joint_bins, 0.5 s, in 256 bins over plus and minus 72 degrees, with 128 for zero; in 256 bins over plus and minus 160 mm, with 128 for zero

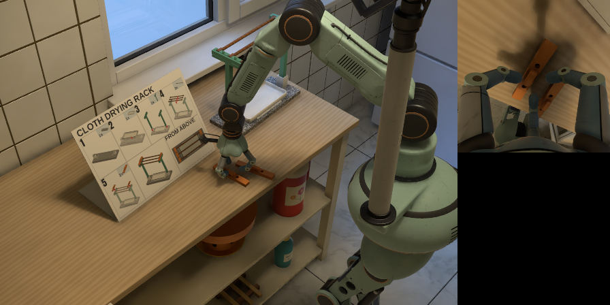R joints -27 46 106 -6 24 117, 425 218 24, 1 -1 -100, 9 -100 1, 42, tips 0 -29 133, 25 14 133, -25 14 133. Torso joints 317. Base. Camera -475 1180 1289, 51 -54 -67, -72 -69 0

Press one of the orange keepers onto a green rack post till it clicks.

128 131 127 127 126 129 75 128 128 128 128 128 128 128 128 128 128 128 128 128
